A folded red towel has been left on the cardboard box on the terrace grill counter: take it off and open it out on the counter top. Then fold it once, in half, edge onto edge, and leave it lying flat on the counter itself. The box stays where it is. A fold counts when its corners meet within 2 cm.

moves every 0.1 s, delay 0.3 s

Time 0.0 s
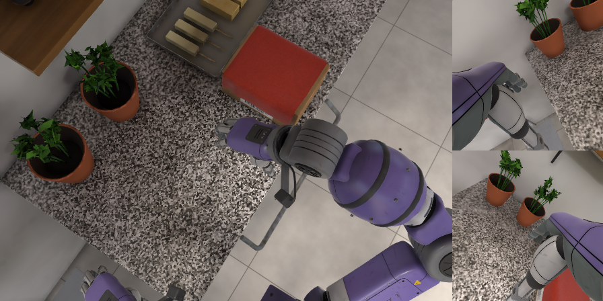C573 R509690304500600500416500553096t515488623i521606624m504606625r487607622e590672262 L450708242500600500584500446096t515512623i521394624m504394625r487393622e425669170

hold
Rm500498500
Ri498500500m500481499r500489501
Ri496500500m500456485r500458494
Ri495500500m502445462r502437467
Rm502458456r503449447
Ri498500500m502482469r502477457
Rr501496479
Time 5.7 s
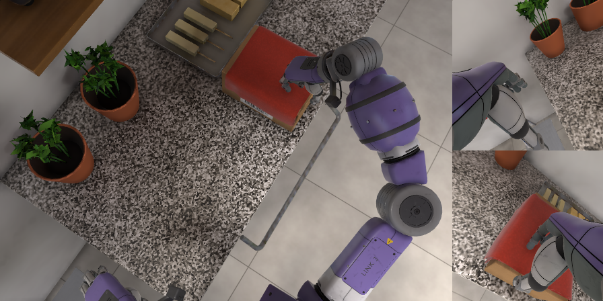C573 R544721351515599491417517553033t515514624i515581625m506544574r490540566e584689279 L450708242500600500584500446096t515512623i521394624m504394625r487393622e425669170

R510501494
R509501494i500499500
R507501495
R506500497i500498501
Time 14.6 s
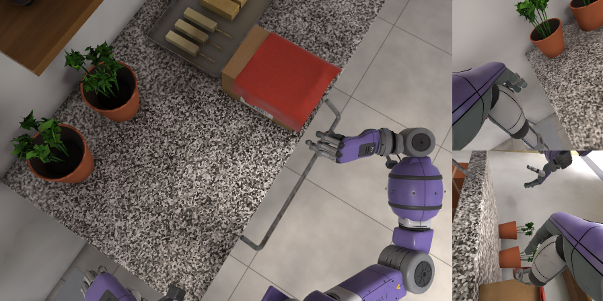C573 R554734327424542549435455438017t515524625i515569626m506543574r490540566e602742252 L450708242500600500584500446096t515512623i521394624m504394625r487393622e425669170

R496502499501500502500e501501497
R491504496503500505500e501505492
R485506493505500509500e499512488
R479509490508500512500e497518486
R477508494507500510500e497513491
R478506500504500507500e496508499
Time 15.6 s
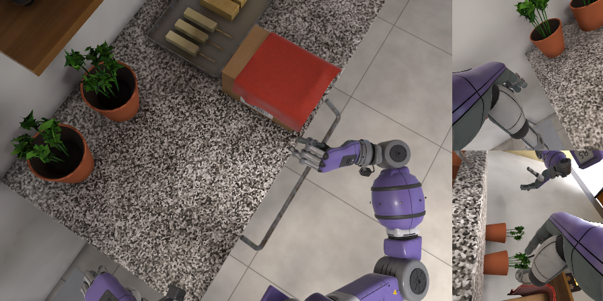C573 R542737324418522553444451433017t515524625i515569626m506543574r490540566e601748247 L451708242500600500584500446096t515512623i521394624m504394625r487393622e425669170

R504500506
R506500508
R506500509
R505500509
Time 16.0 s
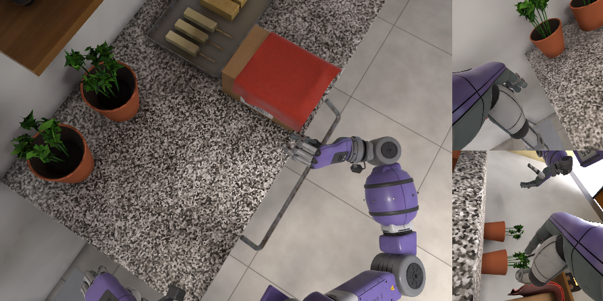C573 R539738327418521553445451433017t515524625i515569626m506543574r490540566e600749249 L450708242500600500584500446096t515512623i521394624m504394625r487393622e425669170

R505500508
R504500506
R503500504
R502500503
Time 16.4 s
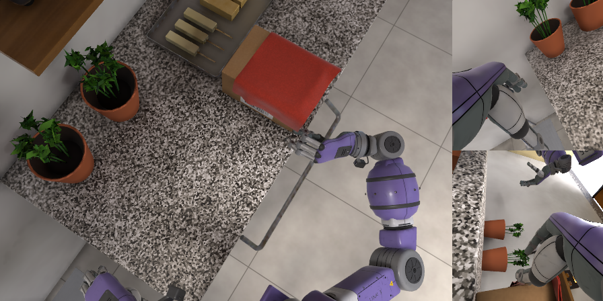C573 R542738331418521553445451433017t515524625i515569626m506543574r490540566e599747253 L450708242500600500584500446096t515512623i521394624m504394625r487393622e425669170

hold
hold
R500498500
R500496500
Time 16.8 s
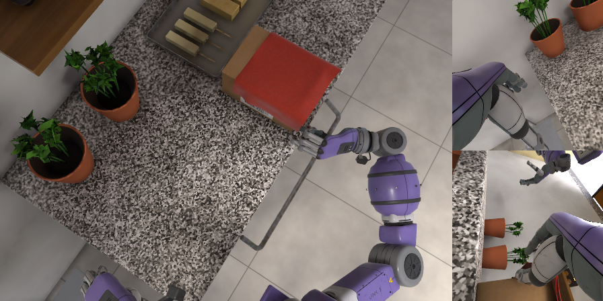C573 R543738333418521553445451433017t515524625i515569626m506543574r490540566e599747255 L450708242500600500584500446096t515512623i521394624m504394625r487393622e425669170

R499494499
R499493498
R499494498
R499495499
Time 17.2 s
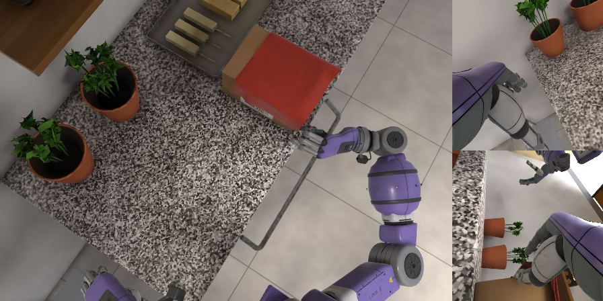C573 R543737333418521553445451433017t515524625i515569626m506543574r490540566e599746255 L450708242500600500584500446096t515512623i521394624m504394625r487393622e425669170

hold
R500499500
Rt500503500i500497500
Rt500505500i500494500
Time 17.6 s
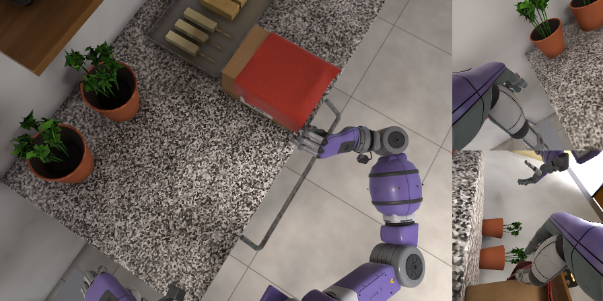C573 R543734332418521553445451433017t515524625i515569626m506543574r490540566e599746255 L450708242500600500584500446096t515512623i521394624m504394625r487393622e425669170

Rt500505500
Rt500505500i500494500
Rt500505500i500494500
Rt500505500i501494500
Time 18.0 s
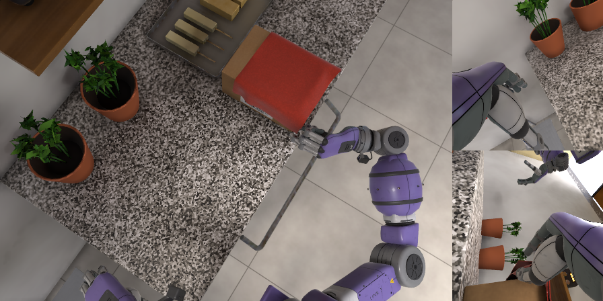C573 R543734332418521553445451433011t515528625i515566626m506543574r490540566e599746255 L450708242500600500584500446096t515512623i521394624m504394625r487393622e425669170

Rt500505500i501494500
Rt500505500i501494500
Rt500505500i501494500
Rt500505500i501494499
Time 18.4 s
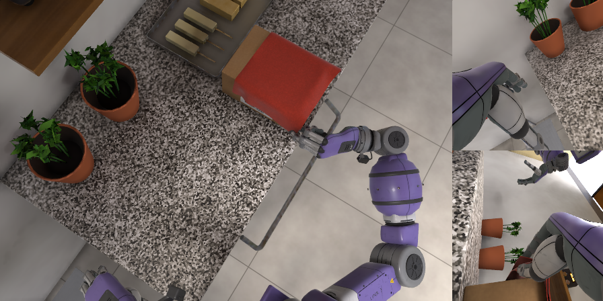C573 R543734332418521553445451433002t515534625i516559626m506543574r490540566e599746255 L450708242500600500584500446096t515512623i521394624m504394625r487393622e425669170

Rt500505500i501493499
Rt500507500i501494498
Rt500508499
Rt500507498
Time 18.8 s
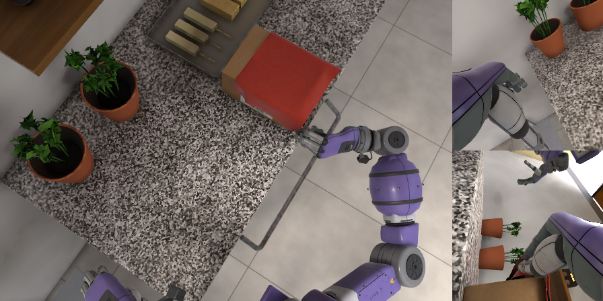C573 R543734332418521553445451433000t515538625i517553626m506543574r490540566e599746255 L450708242500600500584500446096t515512623i521394624m504394625r487393622e425669170

Rt501515495i501489496m500500498r500500498
Rt501520493i502484493m500500497r500500497
Rt502522493i503483493m500500497
R501501500m500500497r500500497
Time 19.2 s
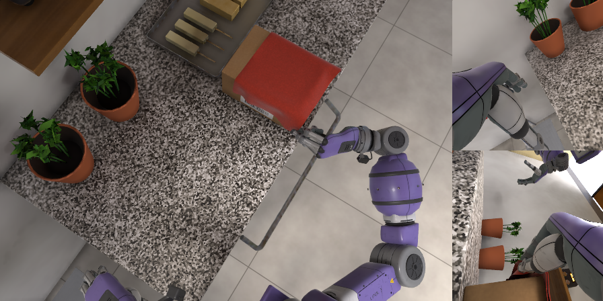C573 R543734332418521553445451433000t515537626i517551625m506543574r490540566e599746255 L450708242500600500584500446096t515512623i521394624m504394625r487393622e425669170

R501502501t503521493m500500497r500500497
Rm500500497
R500501501t507519494m500500497r500500497
R501501500m500500497
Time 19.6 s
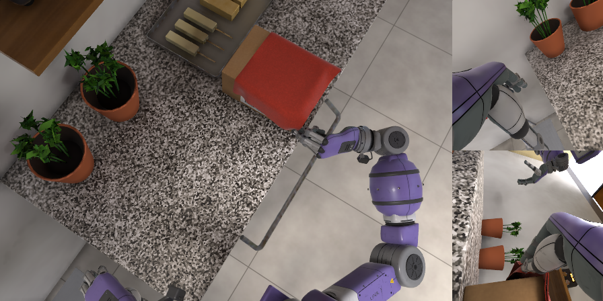C573 R543734332418521553445451433000t509541625i517549625m506543570r490540562e599746255 L450708242500600500584500446096t515512623i521394624m504394625r487393622e425669170

R501502500m500500497r500501497
R501502501m500500497
Rr500501498
Rm500501498r500501499
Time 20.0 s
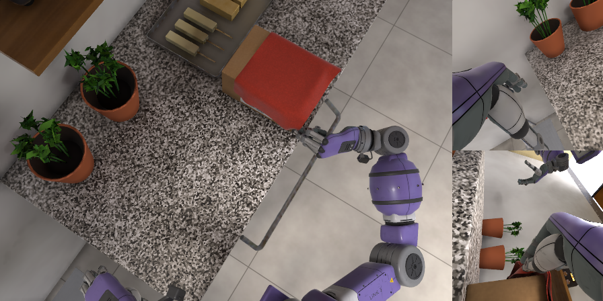C573 R543735332418521553445451433000t509541625i517548625m506543566r490540559e599746255 L450708242500600500584500446096t515512623i521394624m504394625r487393622e425669170

R500501500r500501499
Rm500501499r500501499
Rr500501499
hold
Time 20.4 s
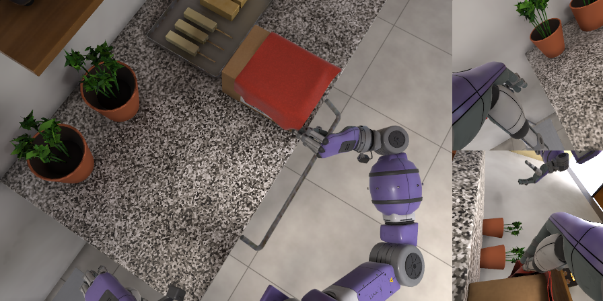C573 R543735333418521553445451433000t509542625i517549625m506544564r490542557e599746255 L450708242500600500584500446096t515512623i521394624m504394625r487393622e425669170

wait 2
R500497497498500501500
R499493494495501502500
R497488492491502503500
R496485490489503503500
R497484490488503504500
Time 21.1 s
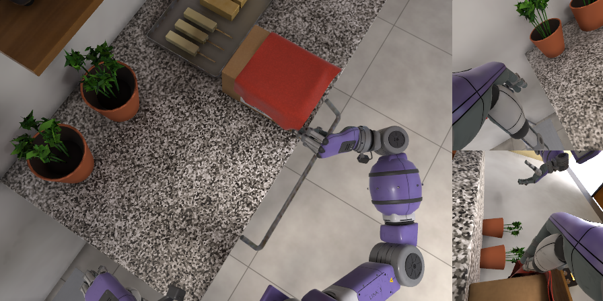C573 R543735332417521552445450433000t509542625i517549625m506545563r490543556e599746255 L450708242500600500584500446096t515512623i521394624m504394625r487393622e425669170

R498483492489503506500
R498484495490503506500
R498485497492502505500
R499489498494502504500
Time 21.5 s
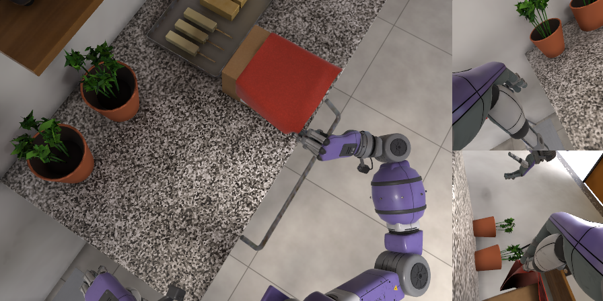C573 R542729328419525552445438444000t508543625i517548625m506545563r490543556e602745249 L450708242500600500584500446096t515512623i521394624m504394625r487393622e425669170

R500493499496501503500
R500496499
hold
R499500500
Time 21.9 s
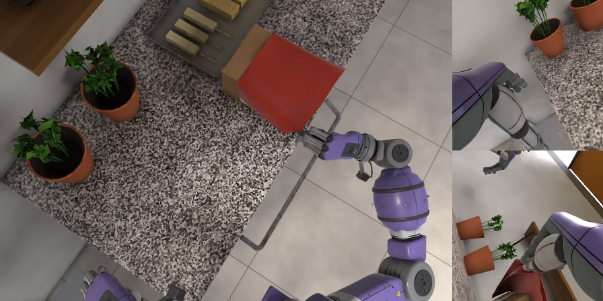C573 R541723327419526552448428455000t508543625i517548625m506545563r490543556e603745246 L450708242500600500584500446096t515512623i521394624m504394625r487393622e425669170

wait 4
Li499500500m500504500
Li498500500m500524497r500516501
Li496500500m501551480r500544493
Li495500500m502555456r502562465
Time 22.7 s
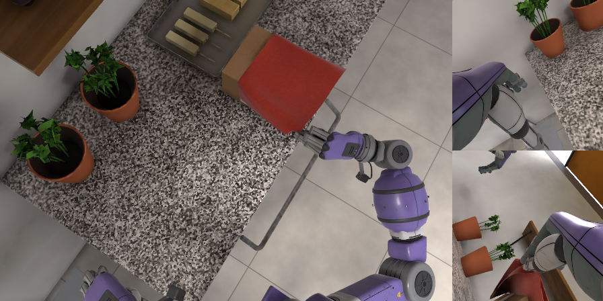C573 R541722326418526551449426456000t508543625i517548625m506545563r490543556e603745246 L450708242500600500584500446096t515512623i521394624m504394625r487393622e425669170

Lm502534457r503548448
Lm501512473r502520457
Lr501504480
Lm500501495r500501493
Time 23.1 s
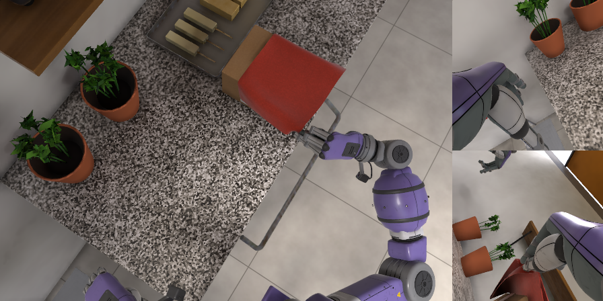C573 R541722326418526551449426456000t508543625i517548625m506545563r490543556e603745246 L450708242500600500584500446078t515512623i517394624m505444605r488439612e425669170

R500499500499501500500 Lt500499500i500499499r500500496
R498495500497501501500t508517495 L500499501501500499500
R494490500494500502500t508516495 L500498503503500498500i500501500
R489483500489499504500i503486494 L499496506506500497500t500498501r500500499
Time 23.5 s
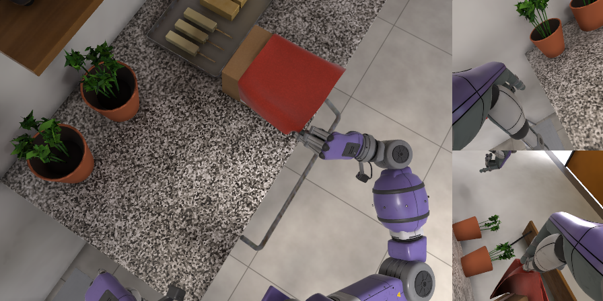C573 R541722326418526551449426456000t508543625i517548625m506545563r490543556e603745246 L450708242500600500584500446071t515512623i515396624m506456577r490460570e425669170

R486478500486499505500e501494505 L498495508508500496500t500496501i499500500
R485475500485500505500e500496505 L499495508509500496500i500498499
R484474500484500506500e500495506 L499494509509500495500t500496500
R483474500483500506500e501491507 L499493511511500494500t500498501i500499500
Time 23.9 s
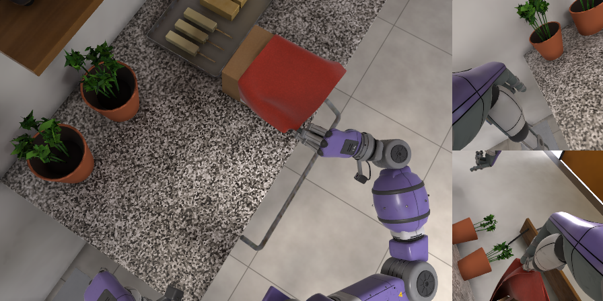C573 R538718326417528549451421464000t508543625i517548625m506545563r490543556e604743246 L450707244503600505584500446067t515511623i515401626m506456575r490460567e424670169

R483476500483500505500e502489506 L498492513513500494500t500493501i500502500m500500498r500500499
R482477498484499504500e502487507 L498492514514500493500t500495500i500499499m500500499r501500500
R481477498483499503500e500490509 L499492514514500492500t500495499i500502499r500500501
R480478498483499502500e499489511 L499492514514500493500i500502499m500500501r500500501
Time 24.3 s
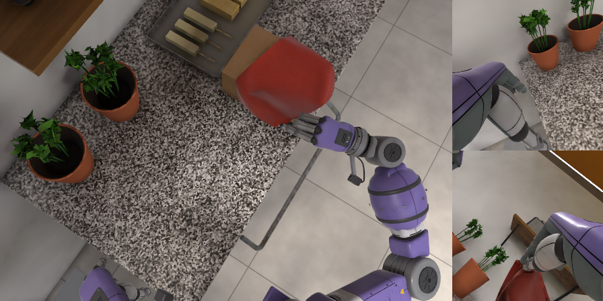C573 R531707326415533541458411484000t508543625i517548625m506545563r490543556e604740249 L450704249510598519585501447062t515506624i515403626m506456575r490460566e421673167

R480479497484500502500e499489510 L499493513513500494500t500496500i500504500
R478480496483500501500e499486511 L499495509509500495500i500505500
R477480495482499501500e499482512 Lt500494501i500505501m500500499r500500499
R478481496483499501500e499478512 Lt500499500i500501500m500501500
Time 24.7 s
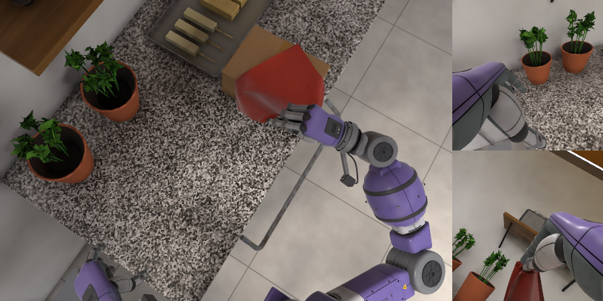C573 R523697325413539531462408507000t509542625i517548625m506545563r490543556e604734253 L450700255520590539585504447055t515500624i515405625m506456574r490460566e418677165

R479481497483499501500e498480512 Lt500498500i500502500
R478481496482499501500e496477514 Lt500494500i500507500m500500499r500500499
R478481496483499501500 L500500501501500500500t499500500i500499500m500499500r500500501
R478482496483499500500 L499498506505500497500i500499500r500500501
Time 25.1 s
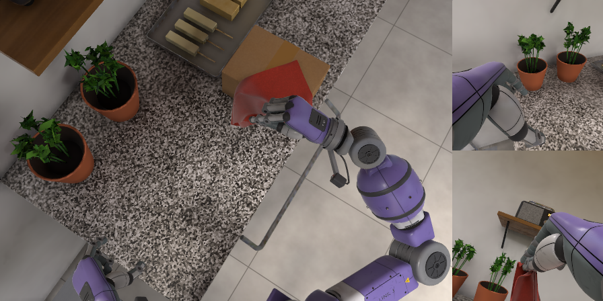C573 R513689323412544519462412530000t509542625i517548625m506545563r490543556e604727258 L450699258524586546585504447047t515495625i515410626m506456574r490460566e416679164

R478482495483499500500 L499494511511500494500t500497500i500503500r499500500
R477484494483500499500 L498493513513500493500t500501500i500499500r500501500
R476486494483500498500 L499493514513500493500t500497500i499503500m500501500r501500500
R476488493483500498500 L499493514513500493500t500497500i500503500r501500500
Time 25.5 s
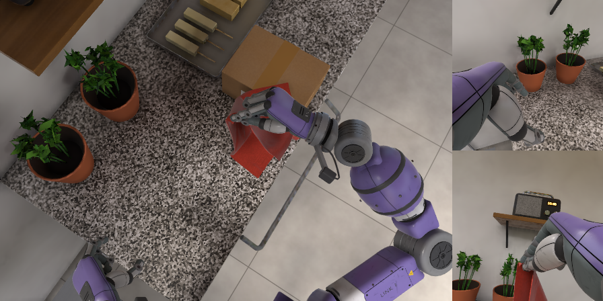C573 R504681321412548505461423551000t509542625i517548625m506545563r490543556e603714263 L450698259525584548585505448046t515494625i515411626m506456574r490460566e416680164

R476489492483500497500 L499494513513500494500t500496500i500505500
R475490492483500496500 L499495510511500495500t500501500i500498500e496510499
R475492491483500495500 L499496508508500496500t500496500i500503500m500500499r499500499
R475493491484501495500 L499497507507500496500t500498500m500499500r499500500
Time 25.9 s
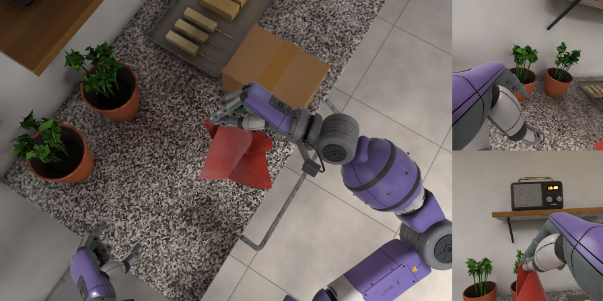C573 R494675317414550492459440568000t509542625i517548625m506545563r490543556e599700266 L450695266533570563586506449041t515492625i515414626m506457574r491460566e413686164

R476493491484501495500 L500497507506500497500t500494500i500509500
R478493492485500495500 L500497506506500497500t500497500i500504500m500500501r500500501
R480493493487500496500 L500497506505500497500t500497500i500505500
R484495494490501497500 L499498504504500498500t500497500
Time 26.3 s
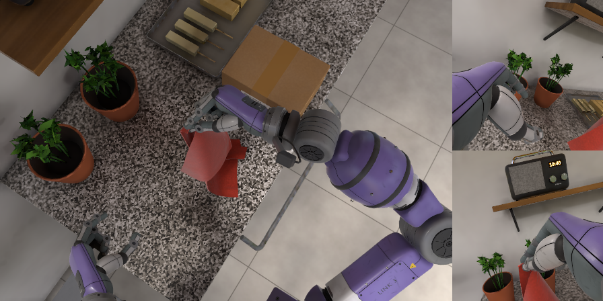C573 R483671313418553479455462581000t509542625i517548625m506545563r490543556e593685269 L449692270538558572586507449036t515489625i515417626m506457574r490460565e412691164

R490497496493501498500 L500499503503500499500t500497500
R494498497496500499500 Li500504499
Lt500498500i500501500
hold
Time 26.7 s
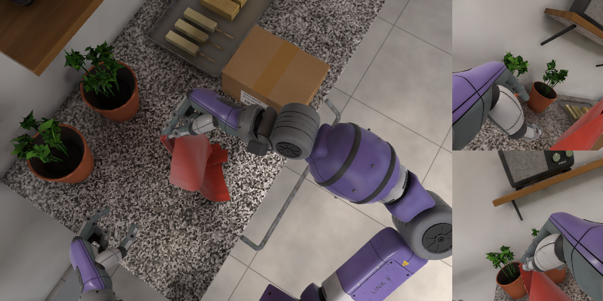C573 R474669309421554469454482587000t509542625i517548625m506545563r490543556e586675270 L449691273540552576586507450030t515485625i515423626m506456574r490460566e411694165

Li500499500
hold
hold
hold
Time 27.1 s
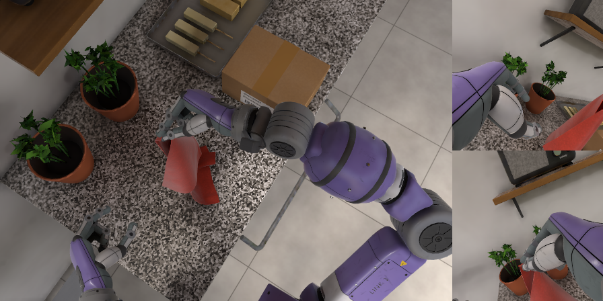C573 R473668308422553468454485587000t509542625i517548625m506545563r490543556e584674270 L449691273540550577586508450026t515482625i515425626m506457574r490460566e411694165

hold
hold
hold
hold
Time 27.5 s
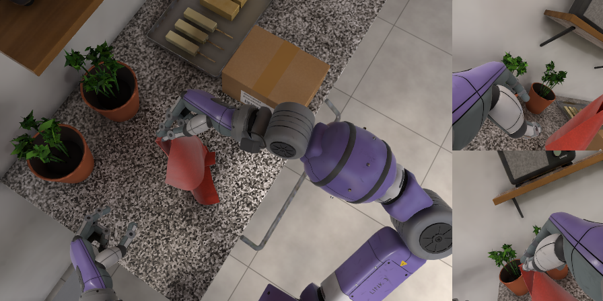C573 R473668308422553468454485587000t509542625i517548625m506545563r490543556e584674270 L449691273540550577586508450026t515482625i515425625m506457574r490460566e411694165

hold
hold
hold
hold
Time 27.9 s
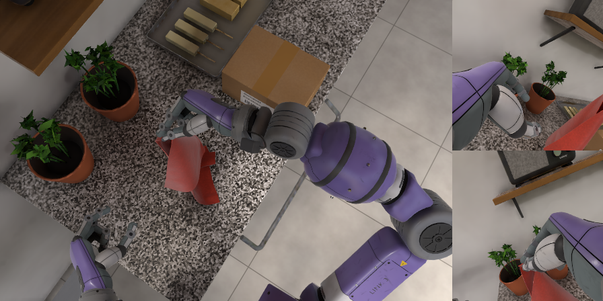C573 R473668308422553468454485587000t509542625i517548625m506545563r490543556e584674270 L449691273540550577586508450026t515482625i515425625m506457574r490460566e411694165

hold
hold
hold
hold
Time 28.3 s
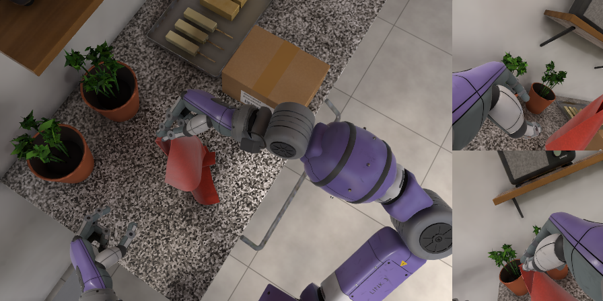C573 R473668308422553468454485587000t509542625i517548625m506545563r490543556e584674270 L449691273540550577586508450026t515482625i515425625m506457574r490460566e411694165

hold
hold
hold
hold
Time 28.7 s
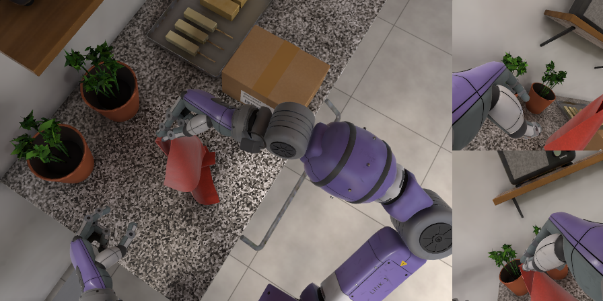C573 R473668308422553468454485587000t509542625i517548625m506545563r490543556e584674270 L449691273540550577586508450026t515482625i515425625m506457574r490460566e411694165

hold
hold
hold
L501501500
